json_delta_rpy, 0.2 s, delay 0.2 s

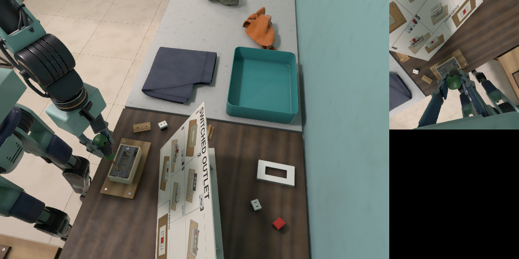R 424 -5 1034, 2 1 -100, -30 -95 -2, 31. Base. Camera 723 -289 1601, -11 54 -83, 98 18 -1

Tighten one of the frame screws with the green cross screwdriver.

{"arm": {"position": {"x": 0.6, "y": -0.4, "z": 3.8}, "rotation": {"roll": 0.1, "pitch": 0.2, "yaw": 17.7}, "grip": 0.15}}
